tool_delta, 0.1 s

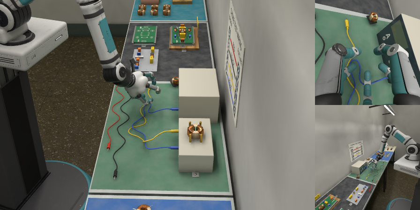R -45 950 1536, 49 67 55, 58 22 -78, 56, tips 0 -36 146, 34 -12 146, 21 29 147, -21 29 146, -34 -11 146. Base. Camera 1037, -1 55 83, 100 1 0

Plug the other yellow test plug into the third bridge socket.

R509443538522490479501i500500500m500500500r500499500l500500500 B500500500
